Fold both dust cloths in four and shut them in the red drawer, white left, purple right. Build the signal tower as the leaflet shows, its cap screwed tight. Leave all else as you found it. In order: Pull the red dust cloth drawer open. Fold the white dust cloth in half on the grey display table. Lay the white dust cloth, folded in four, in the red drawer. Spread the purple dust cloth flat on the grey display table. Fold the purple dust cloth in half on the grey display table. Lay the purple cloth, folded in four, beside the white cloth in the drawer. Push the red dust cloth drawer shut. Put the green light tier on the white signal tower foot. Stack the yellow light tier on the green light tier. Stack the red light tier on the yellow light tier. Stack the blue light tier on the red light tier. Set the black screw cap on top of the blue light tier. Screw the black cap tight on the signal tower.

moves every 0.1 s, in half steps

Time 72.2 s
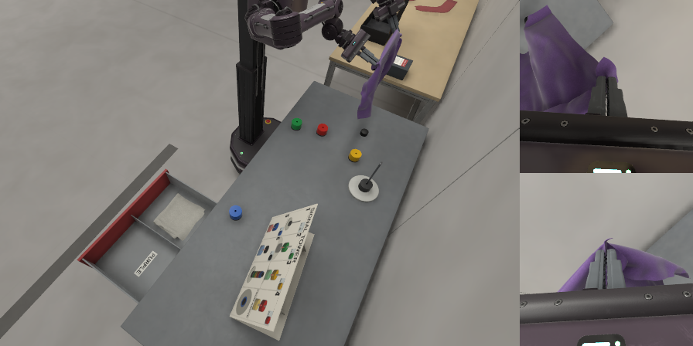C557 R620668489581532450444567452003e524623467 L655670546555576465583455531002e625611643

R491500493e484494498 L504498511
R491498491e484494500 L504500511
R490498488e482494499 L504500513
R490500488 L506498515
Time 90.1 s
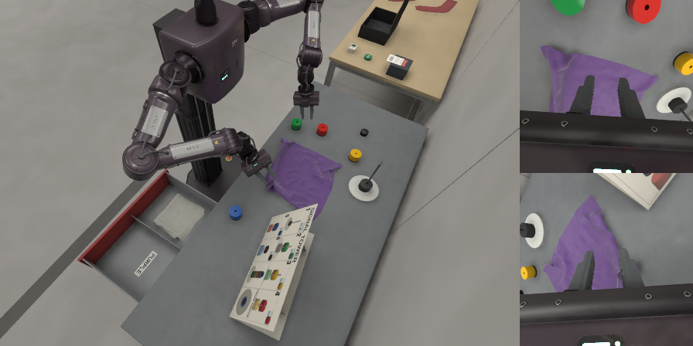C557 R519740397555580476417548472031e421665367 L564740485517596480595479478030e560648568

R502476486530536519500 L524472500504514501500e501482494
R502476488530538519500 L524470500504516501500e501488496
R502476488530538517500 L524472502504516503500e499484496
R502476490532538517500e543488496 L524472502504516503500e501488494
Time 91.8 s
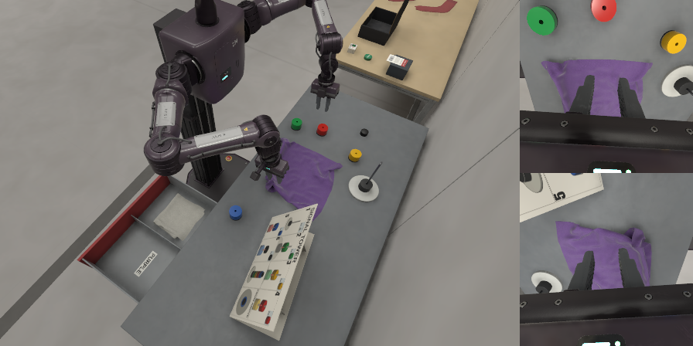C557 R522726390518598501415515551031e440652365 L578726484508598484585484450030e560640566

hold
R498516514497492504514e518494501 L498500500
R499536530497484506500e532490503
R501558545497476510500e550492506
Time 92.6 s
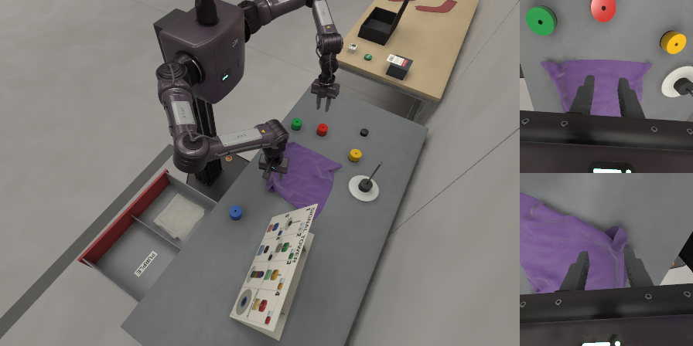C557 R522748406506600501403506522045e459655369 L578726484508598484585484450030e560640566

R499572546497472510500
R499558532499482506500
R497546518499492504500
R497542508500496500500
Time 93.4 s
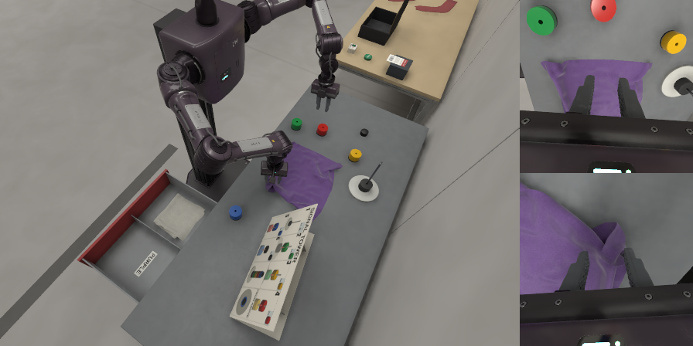C557 R522771414500600500400500506045e470666376 L578726484508598484585484450030e560640566

L498498502
R498498500
hold
hold
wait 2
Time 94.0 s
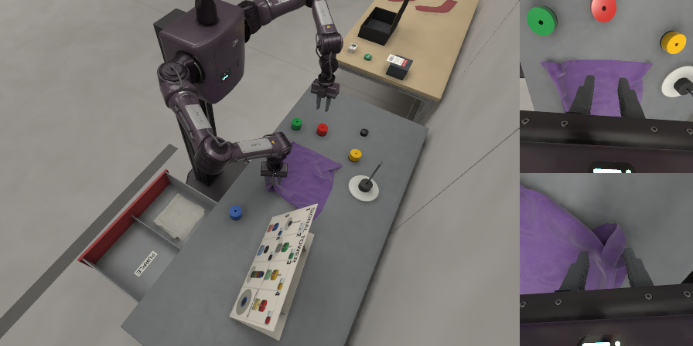C557 R523771414500600500400500506045e470666376 L578726484508598484585484450030e560640566

hold
R496498499
hold
R498498500
hold
R498500498
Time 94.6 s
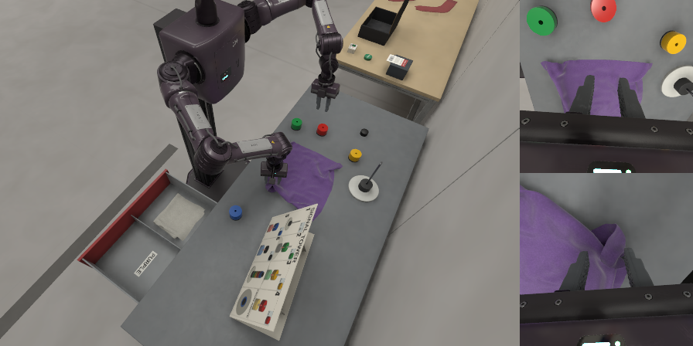C557 R522771414500600500400500506045e470666375 L578726484508598484585484450030e560640566

R497500495
R497500493500500500495
hold
hold
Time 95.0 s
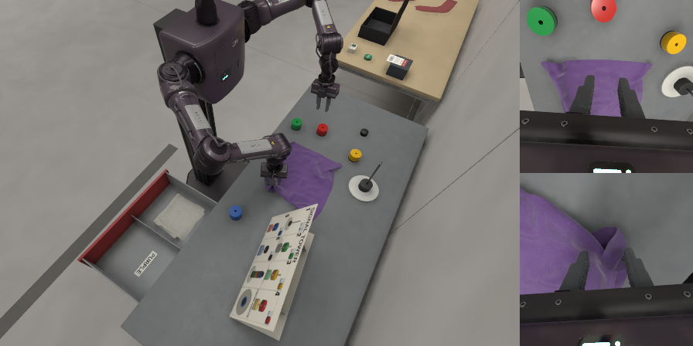C557 R522772413500600500400500506040e469666375 L578726484508598484585484450030e560640566

R498498502500500500495
hold
R498500500500500500495
R498500500
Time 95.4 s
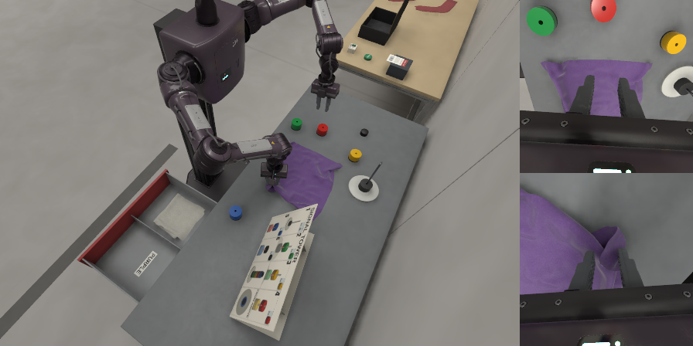C557 R522772413500600500400500506030e469666375 L578726484508598484585484450030e560640566

R498500502500500500495
hold
R498498500500500498495
hold
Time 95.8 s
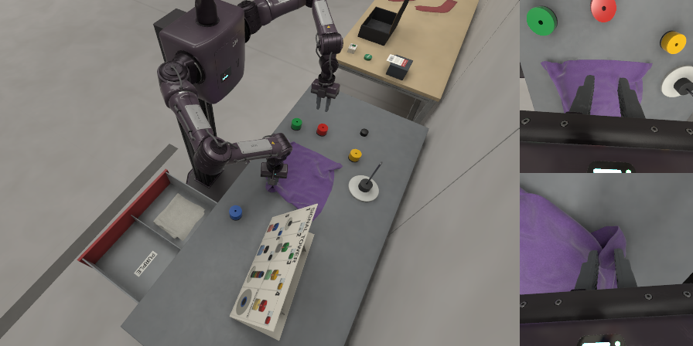C557 R522772413500600500400500506020e469666375 L578726484508598484585484450030e560640566

R496498499500500500495
hold
R498498500500500500495
hold
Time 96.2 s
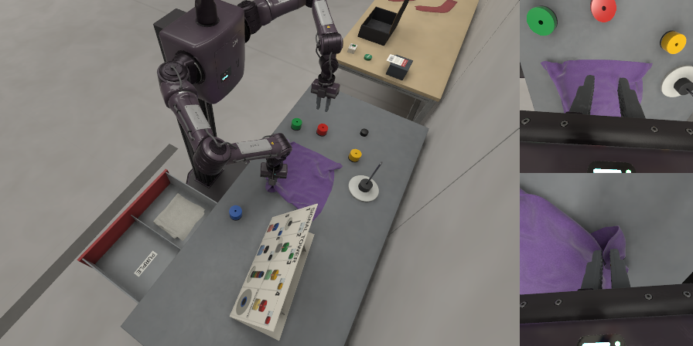C557 R522772413500600500400500506010e469666375 L578726484508598484585484450030e560640566

R498500500500500500497
hold
R498498502500500500497
hold
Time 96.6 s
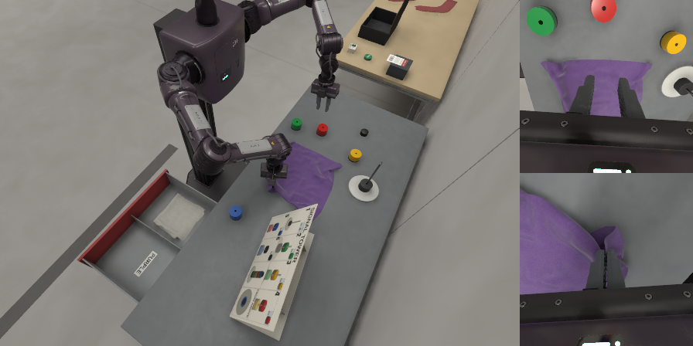C557 R522772413500600500400500506002e469666375 L578726484508598484585484450030e560640566

hold
hold
R498500500
R498500500500500500505
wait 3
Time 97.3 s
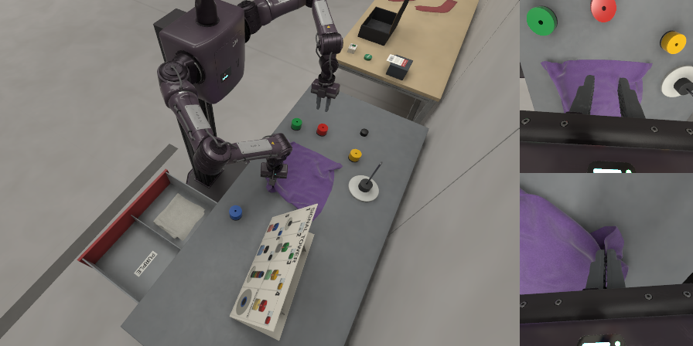C557 R522772413500600500400500506002e469666375 L578726484508598484585484450030e560640566

hold
hold
R484490502500496490500
R467480503499494480500
R455478503498494471500
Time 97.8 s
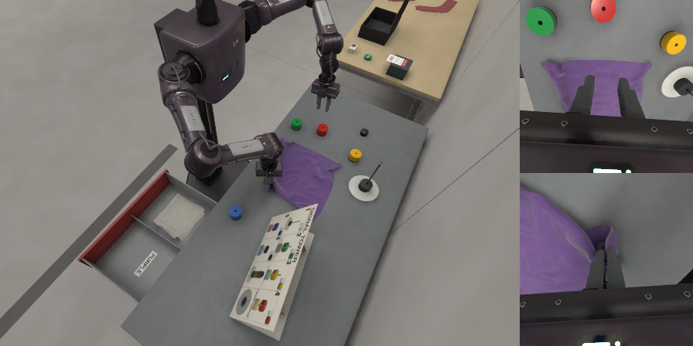C557 R518769413510599500401510503002e463665372 L578726484508598484585485450030e560640566

R451482505501492468500
R451492505501488468500
R453502503501488468500
R453510503503488468500
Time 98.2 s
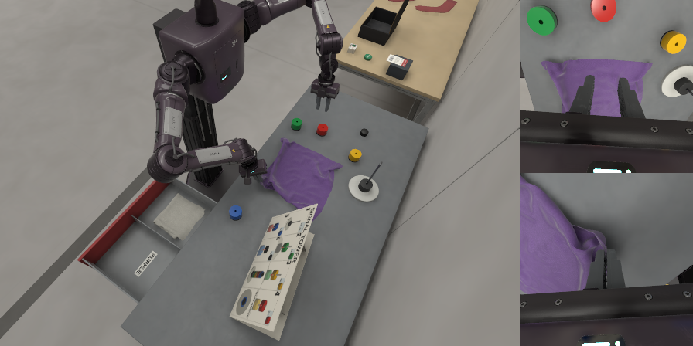C557 R507768414534594502406534495002e439665366 L578726484508598484585484450030e560640566

R453512501503488466500
R453512501503490466500
R453514501503490468500e410504521
R460514500502490472500e432506520
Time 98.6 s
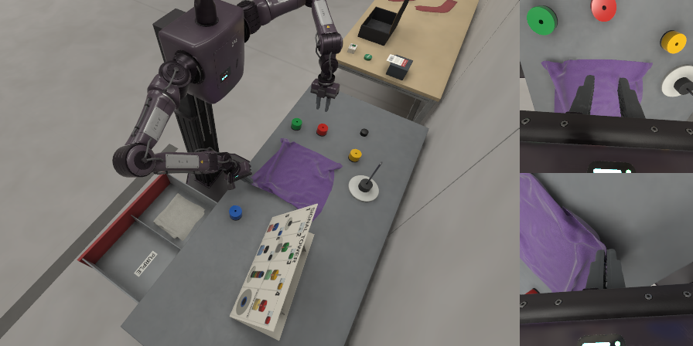C557 R497771414554584508417555490002e415665369 L578726484508598484585484450030e560640566

R466516497502492476500e455506515
R468518497503494478500
R468516497503496480500
R470514499501496480500
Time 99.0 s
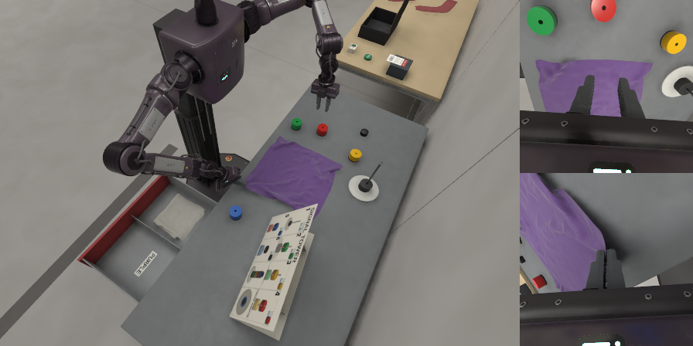C557 R490775413567574512427568487002e407666371 L578726484508598484585485450030e560640566

R472514500500496484500
R484508502502498490500
hold
hold
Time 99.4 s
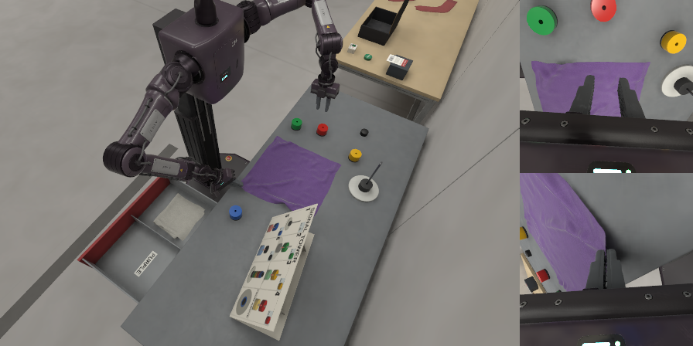C557 R488776412571569513432572487002e407667372 L578726484508598484585484450030e560640566

hold
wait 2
R502500502
hold
hold
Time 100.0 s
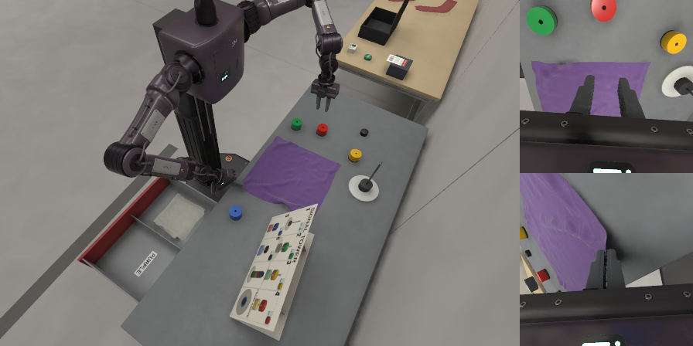C557 R488777413571569513432572487002e407668372 L578726484508598484585484450030e560640566

hold
R493498505500500500490
R487498508
R484498510
R486500510500500500523
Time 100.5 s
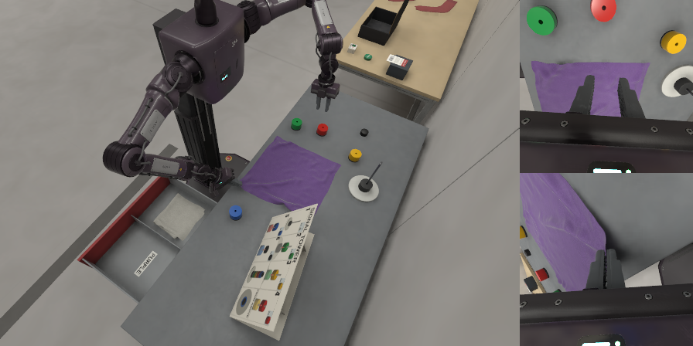C557 R486776414571569513432572487002e406667372 L578726484508598484585484450030e560640566

R493500507
hold
hold
hold
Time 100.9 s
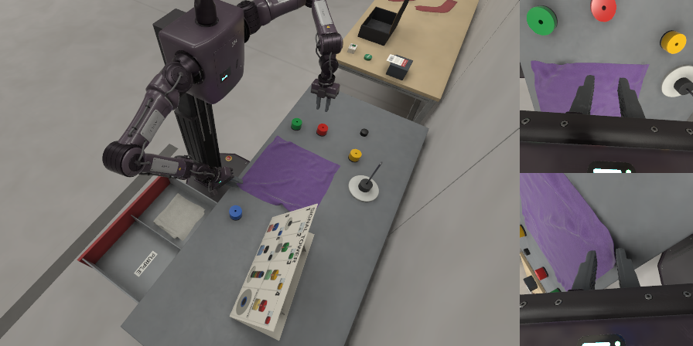C557 R485777414571569513432572487025e406668372 L578726484508598484585484450030e560640566

hold
R496496501
R484484500
R473468494500500502505
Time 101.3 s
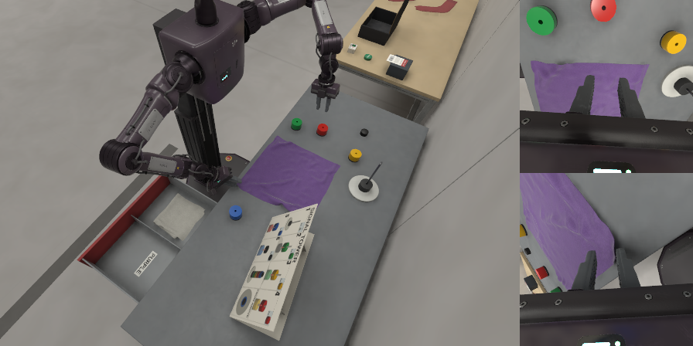C557 R483774414570570513431572487025e404666373 L578726484508598484585485450030e560640566

R478446485503506507500
R498428475506514513500
R529428470507522521500
R555436468508526526500
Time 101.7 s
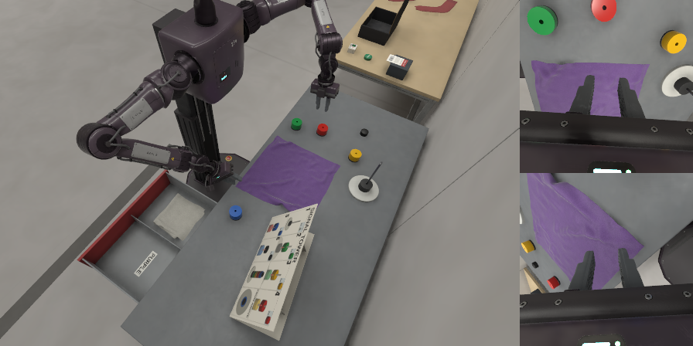C557 R486760408563577508422563500030e393654378 L578726484508598484585484450030e560640566

R568438468510528528500
R568438466510528528500
R566438466508528528500
R566438466508528528500
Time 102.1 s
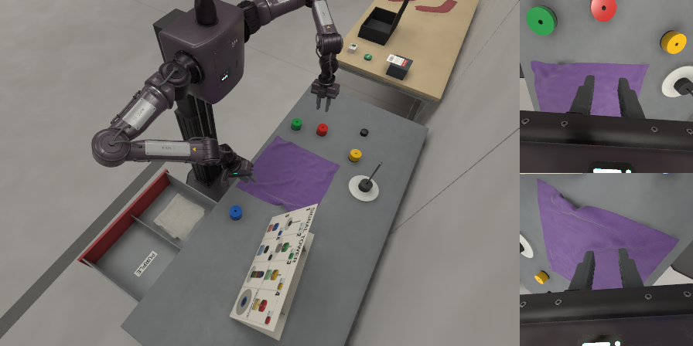C557 R501746400547588502413545521030e400657373 L578726484508598484585485450030e560640566

R568436466508528529500
R568436468510528530500
R567436470510528528500
R563440473508526528500e622480484
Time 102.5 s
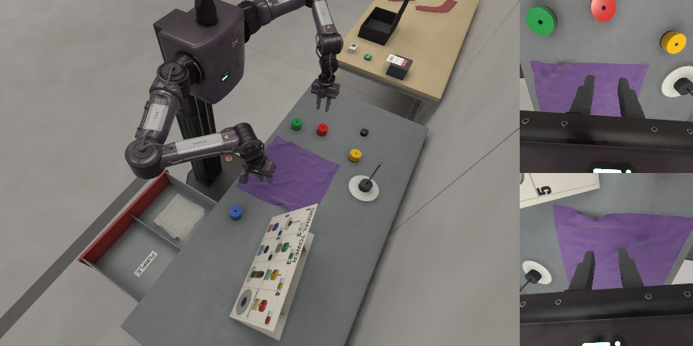C557 R516732393527596501413525542030e426658366 L578726484508598484585485450030e560640566

R547452481507520521500e600466493
R530466488504514515500e566466502
R513482494501508508500
R502494500
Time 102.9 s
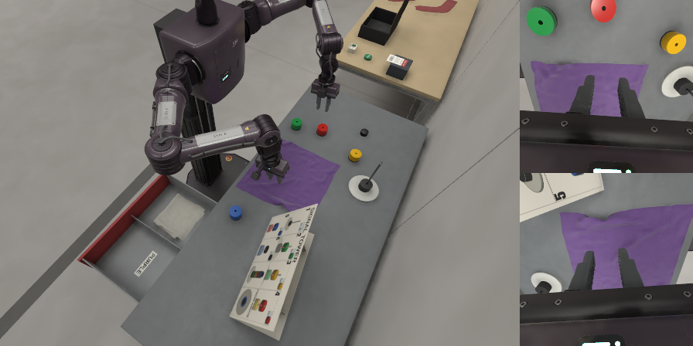C557 R522726390518598501415515551030e440652366 L578726484508598484585484450030e560640566

hold
hold
hold
hold
R499520504500500502500e510498500 L493520493499500504500
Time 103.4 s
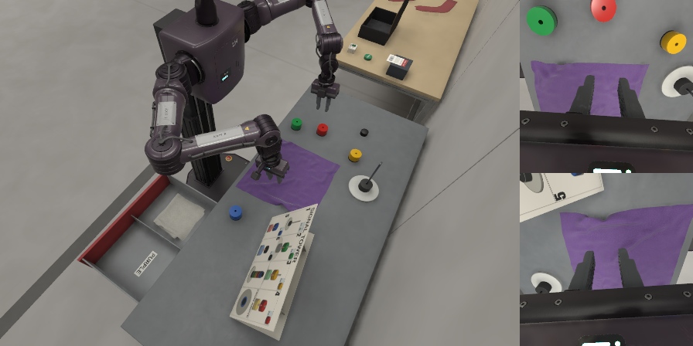C557 R522726390518598501415515551030e441652366 L578726484508598484585484450030e560640566

R499542506499500506500e524496502 L486542484499500506500
R501566508497502510500e542508504 L480566473499502508500
R502586510494502511500 L477584464498502510500
R500594512494502511500 L475594462496502512500
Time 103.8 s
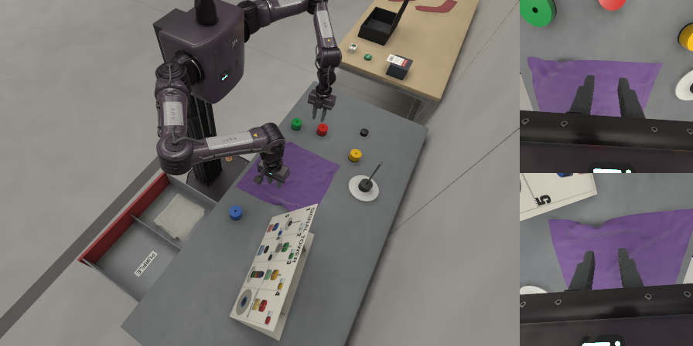C557 R522741392511599498415510551030e449654367 L574740478502599483586490449030e563645559

R500594512494502513500 L474594462496502512500
R500594514494502513500 L471592463496502512500
R498592514494502511500 L471592463496500512500e509550443
R500586512496502512500e555538527 L475586466497500510500e505548444
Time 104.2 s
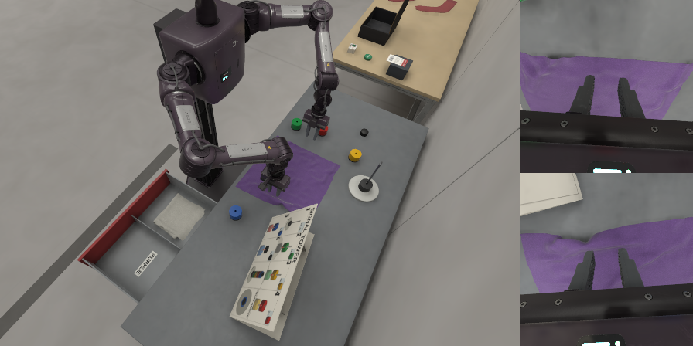C557 R523762395501600494415504552030e461663371 L569762469492598481586497449030e566657547

R500578510497502510500e552532528 L479576468497502508500e499546451
R501556508497500506500 L485556479497502506500e497536465
R497536504497500504500 L491536493e497524479
R498524502 L494524497498500500500e498514484
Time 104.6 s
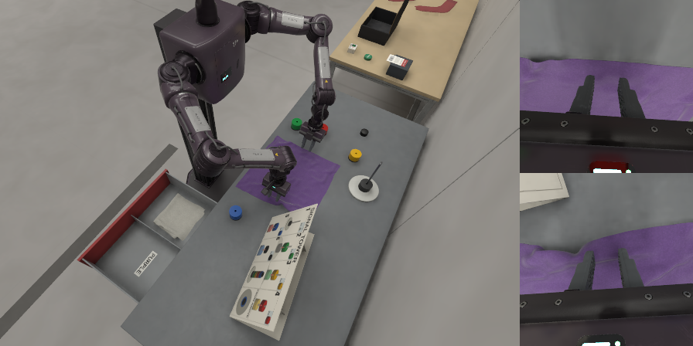C557 R523776396495600492415500553030e469669376 L566775464487597480585500448030e566664539

R495524503 L496524499e498516488
R498522500 L498524502
R500522500e503522509 L500522502
hold
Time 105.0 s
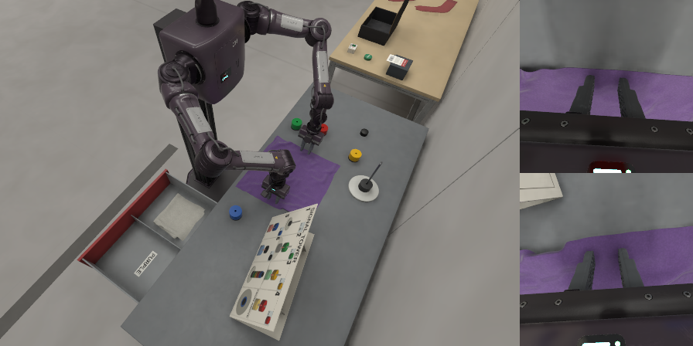C557 R523781396495600492415500553030e469673377 L566781464487597479585500448030e566667538

R498504502 L498504502
hold
hold
R496504501500500500495 L498504502500500500495
hold
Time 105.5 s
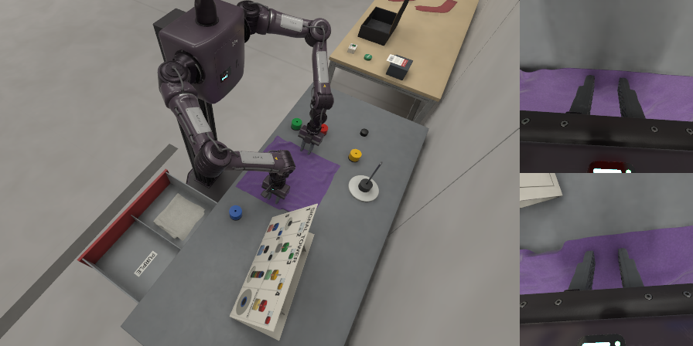C557 R523781396495600492415500553030e469673377 L566781464487597479585500448030e566667538

hold
hold
R496504501500500500495
L498504502500500500495
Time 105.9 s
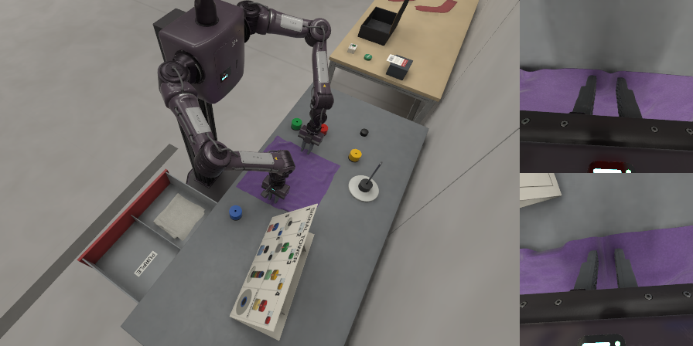C557 R523781396495600492415500553021e469673377 L566781464487597479585500448020e566667538

R498504500498500500495
L498504502500500500495
R498504500500500500495
L499504504500500500495
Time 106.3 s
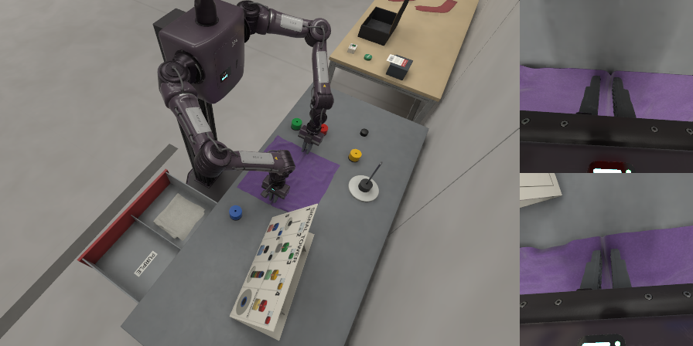C557 R523781396495600492415500553011e469673377 L566781464487597479585500448010e566667538

R496504499500500500497
L498504502502500500497
R496504499498500502497
L498504502500500500497
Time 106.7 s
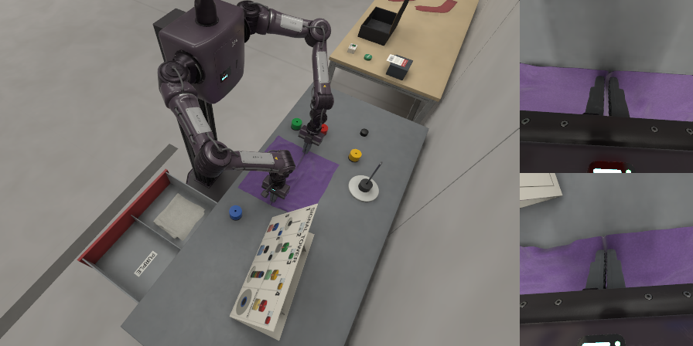C557 R523781396495599491415500553002e469673377 L566781464487597479585500448002e566667537

R496504501500500500500
L497504504
hold
hold
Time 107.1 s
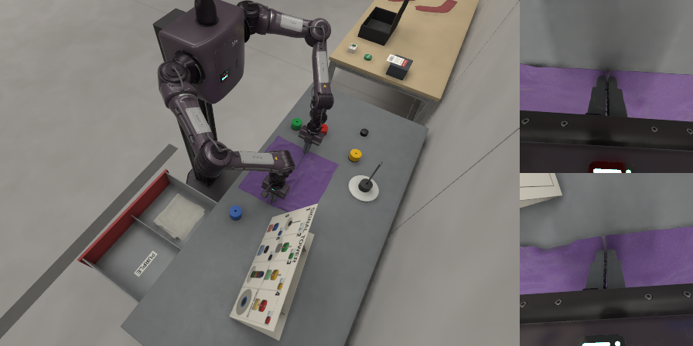C557 R523781396495600492415500553002e469673377 L566781464487597479585500448002e566667538

R498482502498500500500 L498484502500500498505
R498458500496500497500 L498458502499500496500
R500426500495500493500 L498426500495500493500
R502404500496500489500 L500404498493500491500
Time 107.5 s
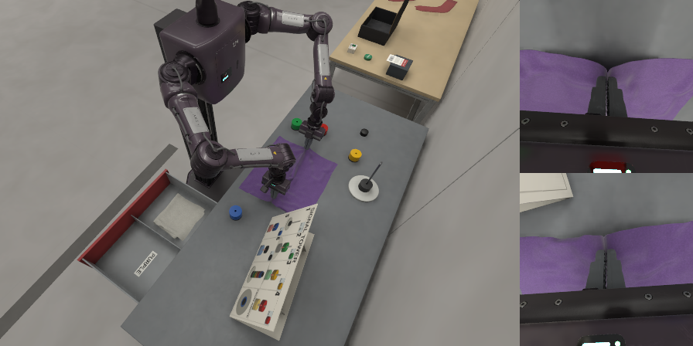C557 R524770396499599489415505553002e466669374 L566769464491597477585495448002e566663542

R511396494494500489500e486450484 L511396494494500489500e500448524
R524402488491502491500e503436492 L525400484494500489500e504448515
R542410478494502489500e514428500 L540410474494500489500
R555416470494500489500e517434507 L555418468494500489500
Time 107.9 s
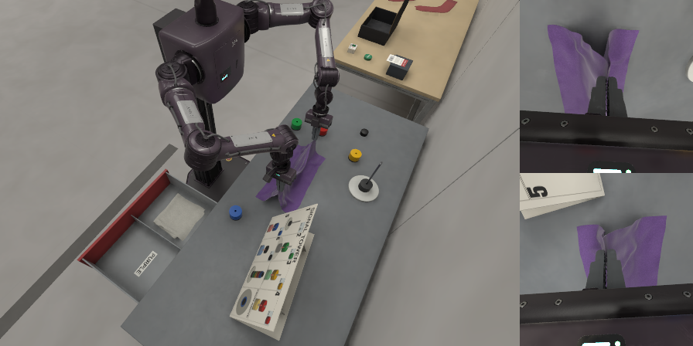C557 R531748392508598484416515553002e464655372 L573748459500596472584485448002e566652547

R560420465491500491500e517452509 L562422465494500489500
R560424463492500489500e519464511 L562424465494500489500
R565426461494500489500 L563424461492500489500
R567434460494500489500 L567434462492500489500
